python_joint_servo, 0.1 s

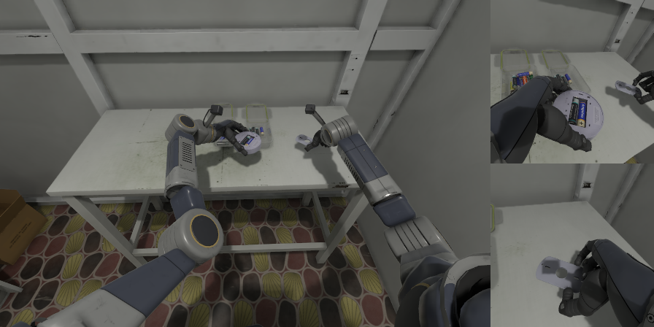R joints 46 53 -56 70 22 -63 70, 672 -366 62, 34 27 -90, 63 -78 0, 27, tips 17 18 107, 16 76 108, 6 44 65, -10 41 58, -21 40 53. L joints -33 64 54 43 5 -66 -8, 669 -112 112, -18 -72 -67, -97 23 1, 89, tips 15 4 125, 21 -101 124, 4 -100 125, -12 -91 121, -27 -92 108. Torso joints 575. Camera 114 -16 597, 68 -12 -72, -17 -98 0
right.servo_j([0.807, 0.929, -0.985, 1.219, 0.377, -1.100, 1.214])
right.gripper.move(0.027)
right.move_thumb(0.017, 0.018, 0.107)
right.move_index(0.016, 0.076, 0.108)
right.move_middle(0.006, 0.044, 0.065)
right.move_ring(-0.010, 0.041, 0.058)
right.move_little(-0.021, 0.040, 0.053)
left.servo_j([-0.569, 1.125, 0.944, 0.753, 0.090, -1.152, -0.142])
left.gripper.move(0.089)
left.move_thumb(0.015, 0.004, 0.125)
left.move_index(0.021, -0.101, 0.124)
left.move_middle(0.004, -0.100, 0.125)
left.move_ring(-0.012, -0.091, 0.121)
left.move_little(-0.027, -0.092, 0.108)
torso.move(0.575)

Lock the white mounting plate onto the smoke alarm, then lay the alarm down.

right.servo_j([0.803, 0.981, -0.985, 1.271, 0.487, -1.143, 1.123])
right.gripper.move(0.012)
right.move_thumb(0.017, 0.028, 0.104)
right.move_index(0.018, 0.066, 0.105)
right.move_middle(0.006, 0.044, 0.064)
right.move_ring(-0.010, 0.042, 0.057)
left.gripper.move(0.074)
left.move_thumb(0.017, -0.035, 0.126)
left.move_index(0.020, -0.074, 0.126)
left.move_middle(0.005, -0.084, 0.125)
